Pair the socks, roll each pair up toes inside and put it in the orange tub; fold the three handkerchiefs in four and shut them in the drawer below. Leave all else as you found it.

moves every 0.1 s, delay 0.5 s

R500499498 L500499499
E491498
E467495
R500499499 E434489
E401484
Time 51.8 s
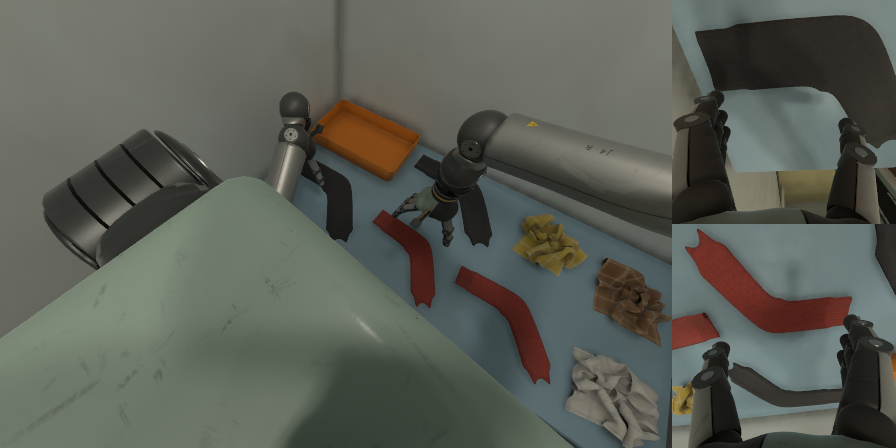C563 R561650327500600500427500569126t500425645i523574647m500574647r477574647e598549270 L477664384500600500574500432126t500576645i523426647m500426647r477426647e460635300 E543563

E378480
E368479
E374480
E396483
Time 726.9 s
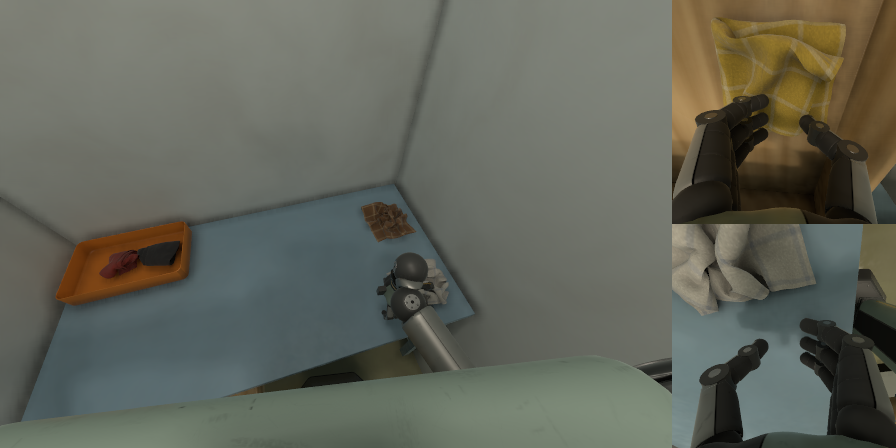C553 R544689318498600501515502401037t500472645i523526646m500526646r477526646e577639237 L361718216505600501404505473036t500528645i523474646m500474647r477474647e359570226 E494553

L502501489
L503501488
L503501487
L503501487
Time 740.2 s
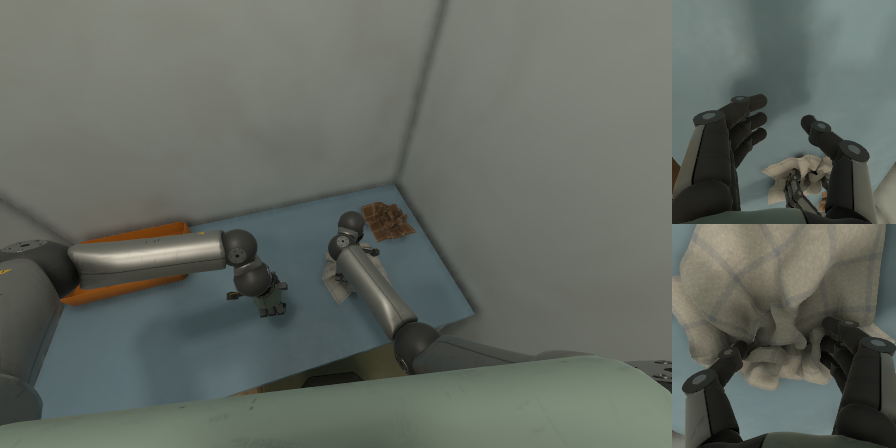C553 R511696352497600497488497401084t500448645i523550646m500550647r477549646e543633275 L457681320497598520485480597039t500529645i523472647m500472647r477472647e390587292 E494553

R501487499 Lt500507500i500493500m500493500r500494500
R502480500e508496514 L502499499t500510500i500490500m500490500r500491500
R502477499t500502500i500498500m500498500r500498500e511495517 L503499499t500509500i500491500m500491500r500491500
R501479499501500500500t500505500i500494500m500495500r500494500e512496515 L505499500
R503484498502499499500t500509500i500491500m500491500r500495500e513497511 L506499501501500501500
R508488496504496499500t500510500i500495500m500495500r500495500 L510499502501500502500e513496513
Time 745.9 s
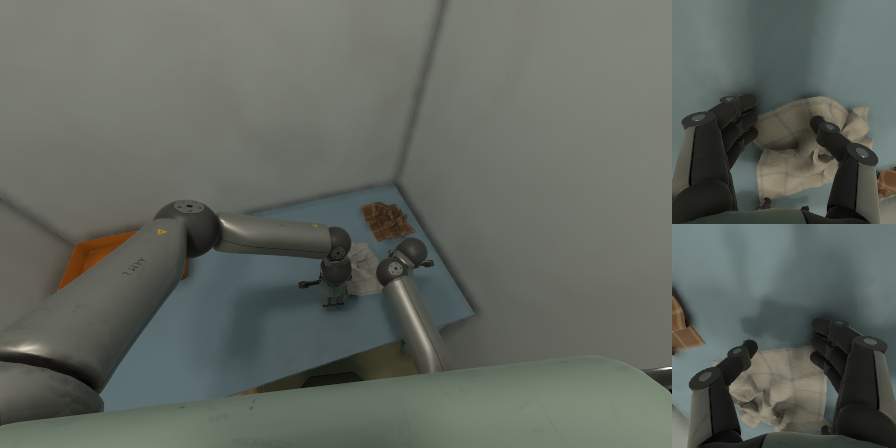C553 R551694344501598521511521403062t500459645i523539646m500539647r477539646e557640250 L497693332492597521486478597061t500540645i523461647m500461647r477461647e439586312 E494553

R496501493r500504501 L489501494r500498500
R496501492r500505501 L488501493
R495502491m500501500r500506501 L487501493r500497500
R495502490500500500500r500507501 L486501492
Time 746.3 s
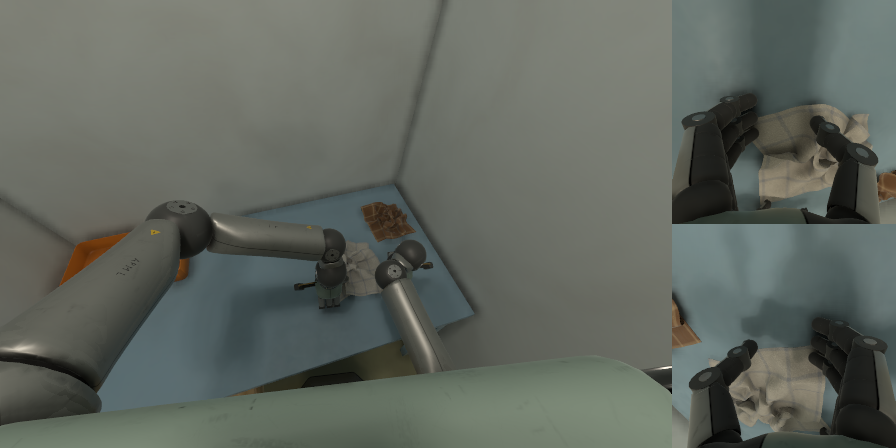C553 R550694342501598521511521403062t500459645i523539646m500539647r477537646e557640249 L494693331492597521486478597061t500540645i523461647m500461647r477462646e436586312 E494553

R495502490 L486501492r500496501
R495502490r500508501 L486501492r500496501
R495502490r500509501 L486501492r500495501
R495502490m500502500r500510501 L486501492
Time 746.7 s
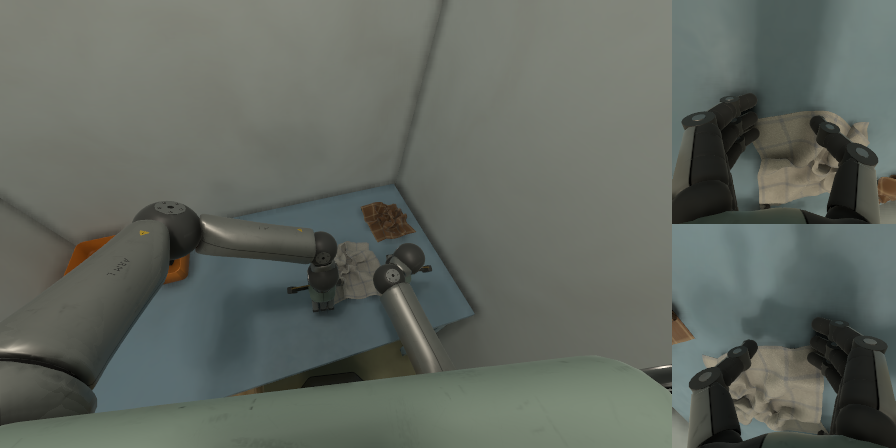C553 R548694339501598521511521403062t500459645i523539646m500538646r477535646e558640247 L489693328492598521486478597061t500540645i523461647m500461647r477463646e431586312 E494553

R495502490 L486501492
R495502490r500511501 L486501493r500495501
R495502490r500511502 L487501493r500495501
R495502491r500511502 L488501493
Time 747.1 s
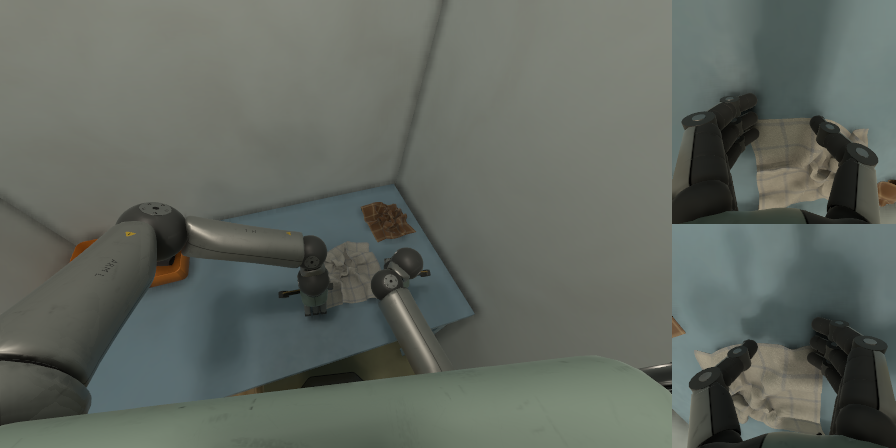C553 R546694336501598521511521403062t500459645i523539646m500538646r477535646e559641245 L483693325492598521486478597061t500540645i523461647m500461647r477462646e426586311 E494553

R496502491r500512502 L488502493
R497502492m500500501 L489502494
R497502493m500499500r500512501 L491501494r500495501
R497502493m500499500r500512501 L492501495
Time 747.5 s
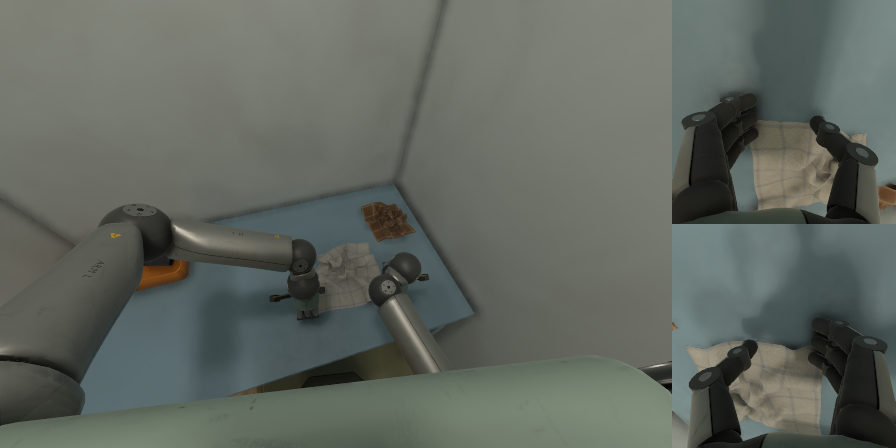C553 R544694332501598521511521403062t500459645i523539646m500539646r477537646e561641243 L478693323492598521486478597061t500540645i523461647m500461647r477461646e420586310 E494553

R497502493r500513501 L493502495
R498501495 L495502496
L497501497
hold
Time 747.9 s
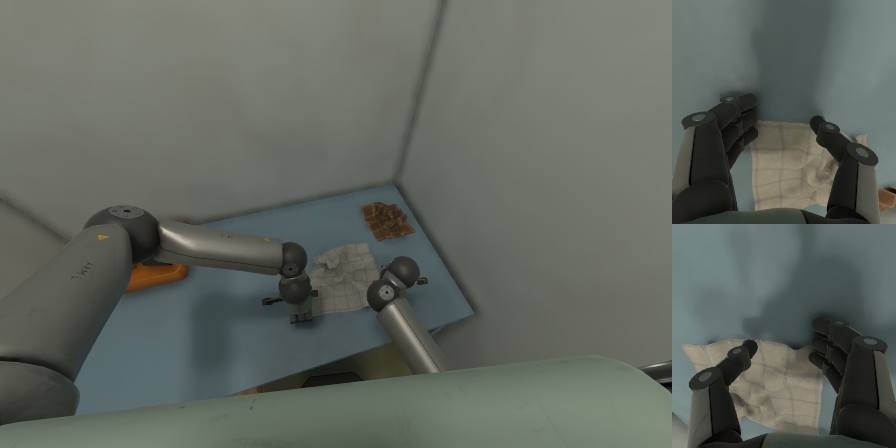C553 R543694330501598521511521403063t500459645i523539646m500540647r477537647e563641242 L474693320492598521486479597061t500540645i523461647m500461647r477461647e416585308 E494553

R500501497 L499501499
Lr500496500
Rr500509500
R499501498r500507500 Lr500497500
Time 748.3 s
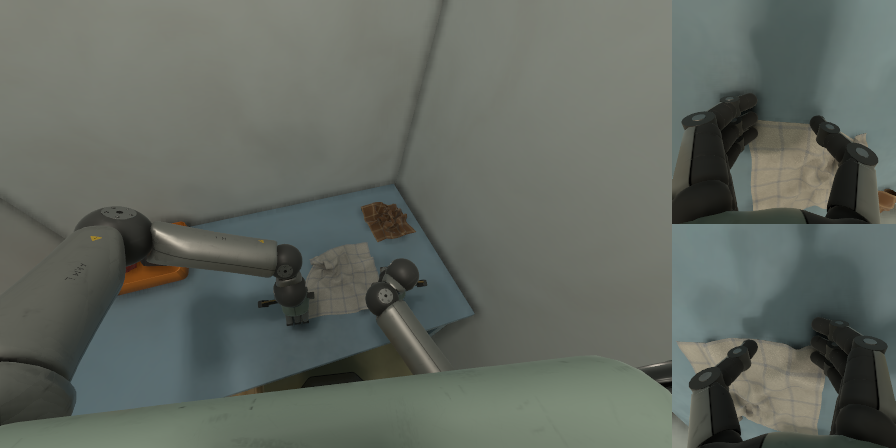C553 R542694328501598521511521403062t500459645i523539646m500539647r477540647e565640241 L472693319492598521486479597061t500540645i523461647m500461647r477461647e413585308 E494553

hold
Rr500505500
Lr500498501
R500497499r500503501 L499497499
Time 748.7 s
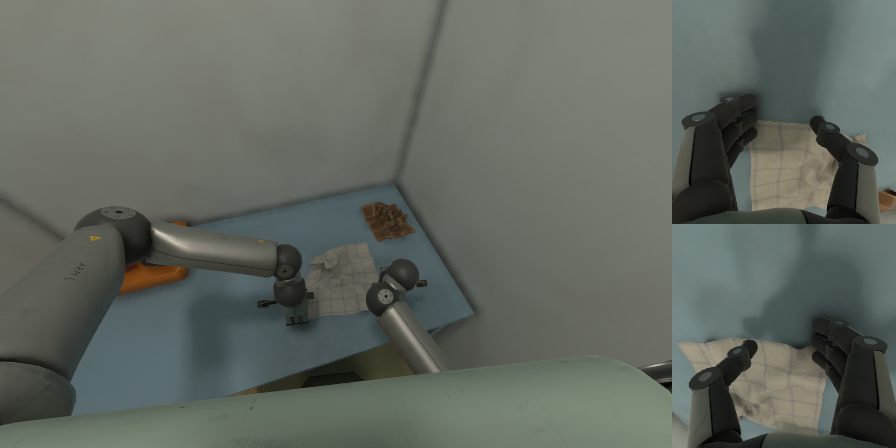C553 R542694328501598521510520403062t500459645i523539646m500539647r477542647e566640241 L471693319492598521486479597061t500540645i523461647m500461647r477460647e413585307 E494553

R499489499e526497511 L499490499
R499483499r500498500e538495516 L501484499r500501500
R501482499r500494499e534494515 L502482499r500503499
R500484502r500494499e522495514 L501484503
R498488509e506498515 L500489508
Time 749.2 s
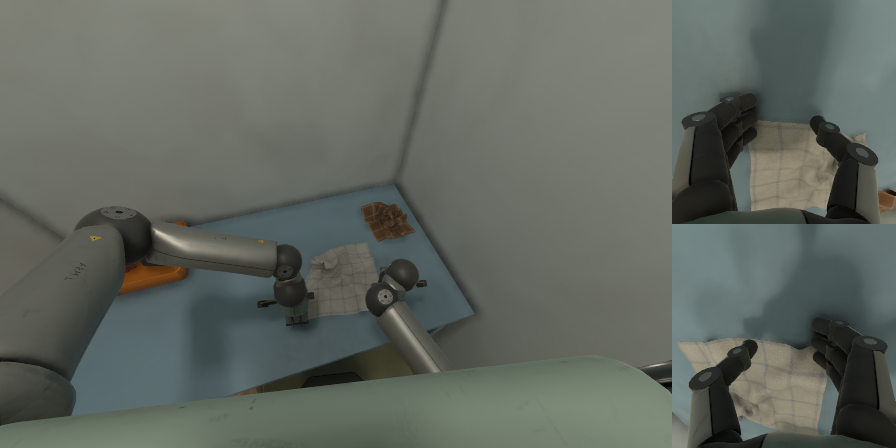C553 R542694328501598521511520403062t500459645i523539646m500539647r477543647e566640242 L471693319492598521486478597061t500540645i523461647m500461647r477460647e413585307 E494553

R496492517r500498500e494501517 L500492514
R496496522e485503516 L500495518
R496496525r500499500e480503517 L501497521
R496496527e478502519 L501497523
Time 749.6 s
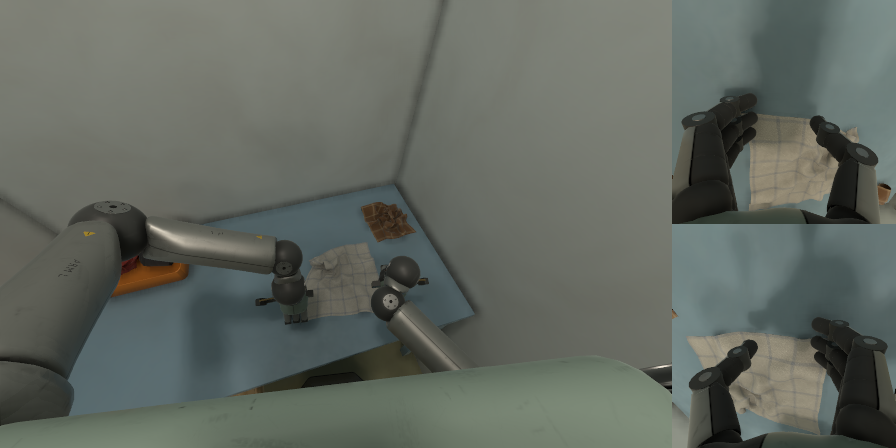C553 R542688328502598521511521403062t500459645i523539646m500539647r477544647e580638247 L471687319492597521486478597061t500540645i523461647m500461647r477459647e413582308 E494553

R496496530e475501521 L502496525501500500500
R496497532e473500522 L502496526
R496497533e472498523 L501496528
R495496534e471496526 L501496529
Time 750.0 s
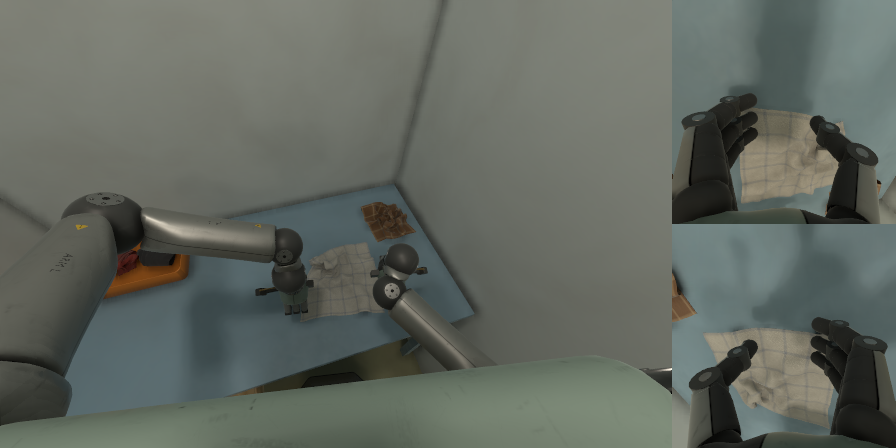C553 R541685335502598521510521403062t500459645i523539646m500539647r477540647e580638254 L471684325492597521486478597061t500540645i523461647m500461647r477461646e413579309 E494553

R495495534 L501496528
R495495534 L501496528
R496496532 L502496527
R496496530 L502496525
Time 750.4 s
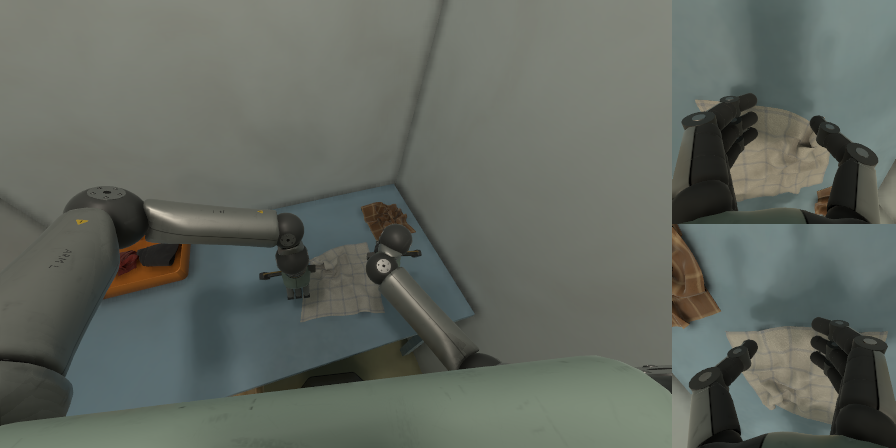C553 R539684348501598521511521403062t500459645i523539646m500539647r477540647e571638263 L472683336491597521486478597061t500540645i523461647m500461647r477461646e415577311 E494553

R496496528 L501496523
R496496526 L501496521
R497497522 L501497518
R498497519 L501497515501500501500
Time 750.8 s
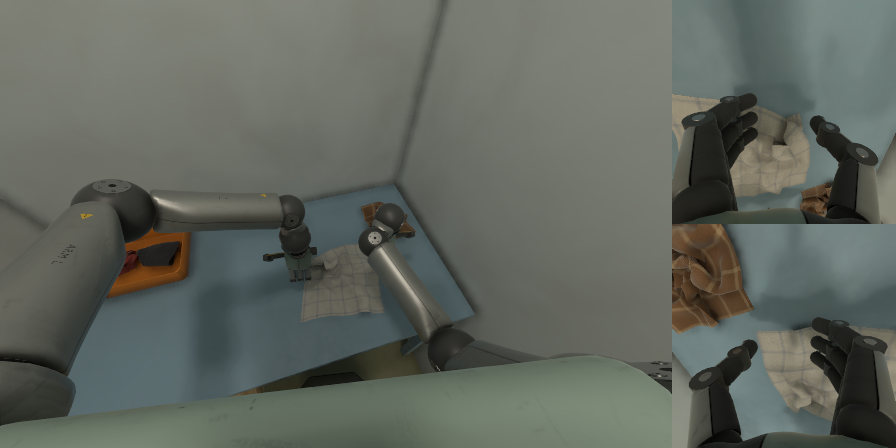C553 R537682362501598521511520403062t500459645i523539646m500539647r477540647e559635274 L472681347492597521486478597061t500540645i523461647m500461647r477461646e418575312 E494553

R498498512501499500500 L501498510
R499498504
R500498500
hold
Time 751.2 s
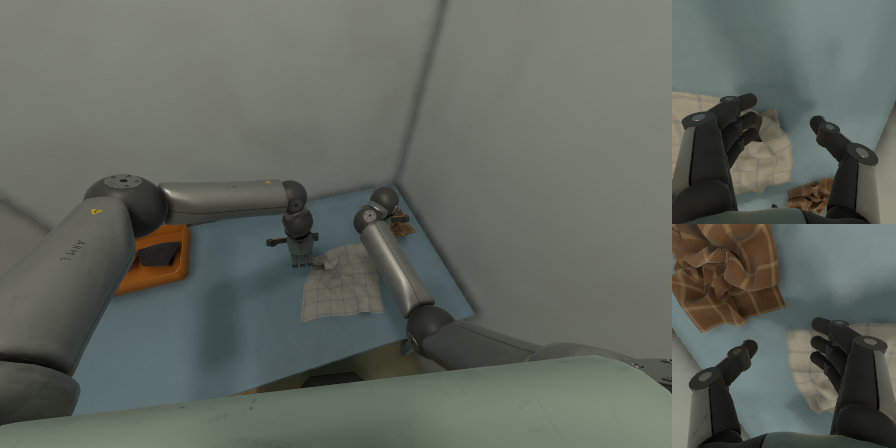C553 R535681377501598521511520403062t500459645i523539646m500539647r477540647e549630283 L473680360492597521486478597061t500540645i523461647m500461647r477461646e423574313 E494553

L500499499
hold
hold
R501499499
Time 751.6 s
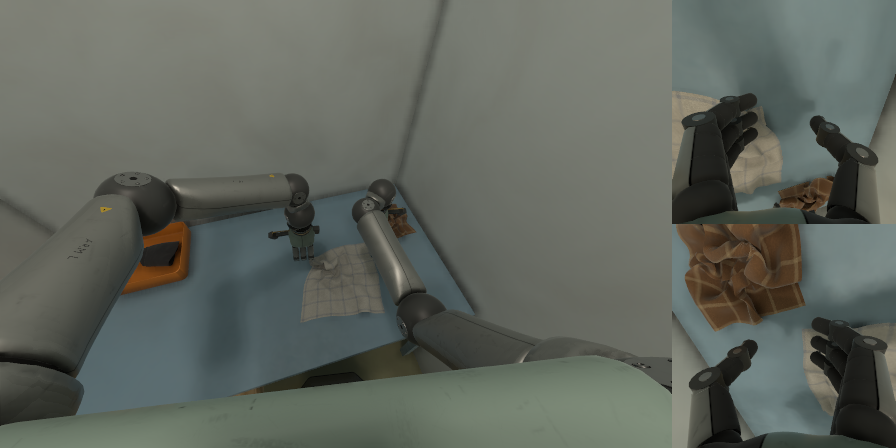C553 R534681382501598521512521403062t500459645i523539646m500539647r477540647e545627287 L473679365491597522486477596061t500540645i523461647m500461647r477461646e425573314 E494553

L501499499
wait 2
R501499499
hold
R500500499 L500501499
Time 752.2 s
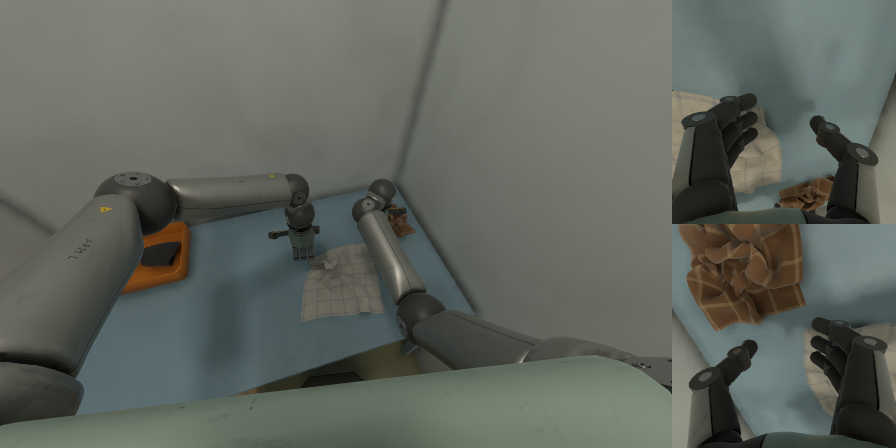C553 R534681383501598521512521403062t500459645i523539646m500539647r477540647e545627287 L473679365491597522486477596061t500540645i523461647m500461647r477461646e426573314 E494553

R500502499 L500503499
R500504499 L500505499
R500506499 L500506499
R500507500 L500507499
R500507500500501500500 L500508499500499499500
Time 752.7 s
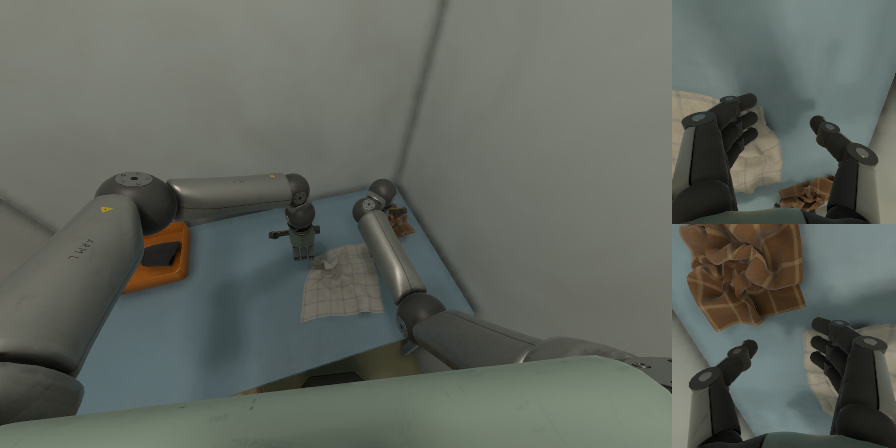C553 R535681383501598521512521403062t500459645i523539646m500539647r477540647e545627287 L474679365491597522486477596061t500540645i523461647m500461647r477461646e426573314 E494553

R500507500 L500508499
R500508500 L500508499500500500500
R500507500 L500508499
R500507500 L500508499
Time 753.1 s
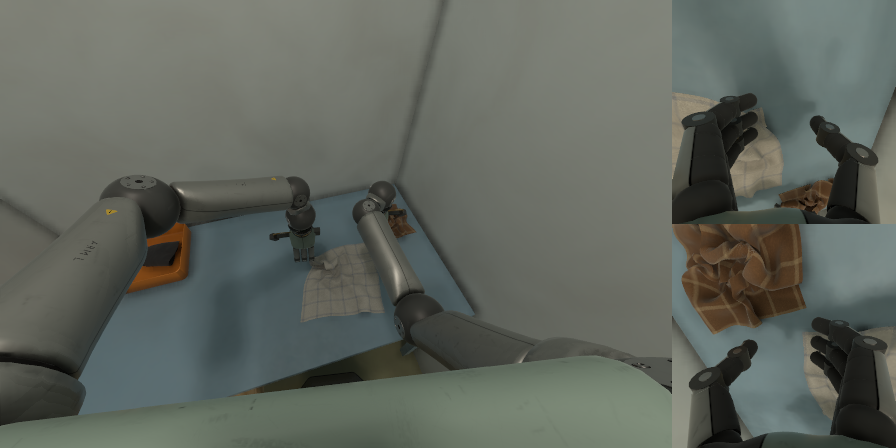C553 R535683383501598521512521403062t500459645i523539646m500539647r477540647e544627287 L474682365491597522486477596061t500540645i523461647m500461647r477461646e426575314 E494553

R500507501 L500508499
R500507500 L500508499
R500507500 L500507499
R500506499 L501506499
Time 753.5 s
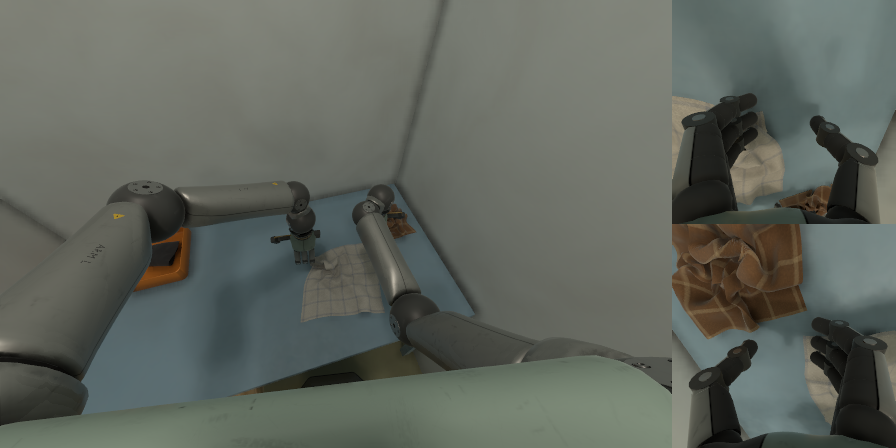C553 R535687383501598521511521403062t500459645i523539646m500539647r477540647e542627287 L474686365491597522486477596061t500540645i523461647m500461647r477461646e428577314 E494553

R500503499 L500505499
R500502499 L500503499
hold
hold
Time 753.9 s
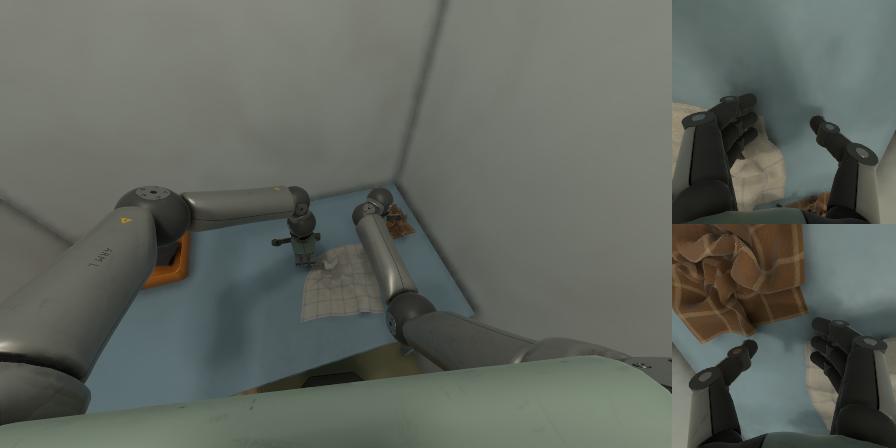C553 R534691384501598521511521403062t500459645i523539646m500539647r477540647e540626287 L474690365491597522486477596061t500540645i523461647m500461647r477461646e429580313 E494553

hold
R500500499 L500500499
R500502499 L499501499500500499500
R500502499500500499500 L499502499
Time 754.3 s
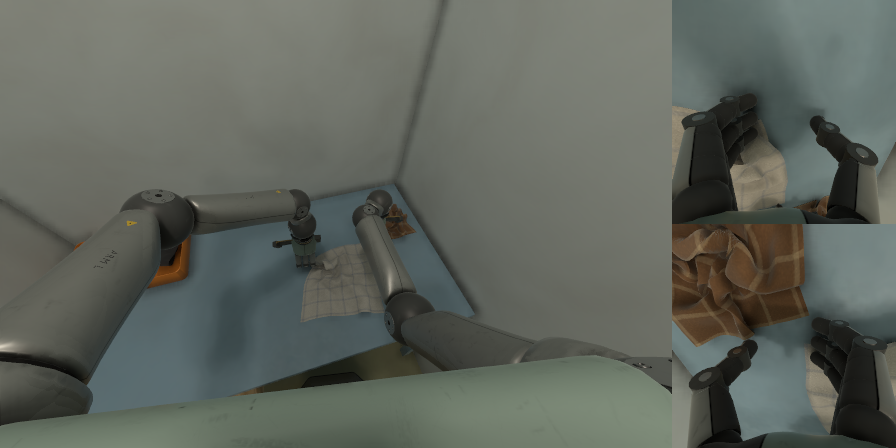C553 R534693384501598521511521403062t500459645i523539646m500539647r477540647e539626287 L474692365491597522486477596061t500540645i523461647m500461647r477461646e430581313 E494553

R500501499
L500500500
R501501500 L498501501
L497501502
R500501500 L496501504
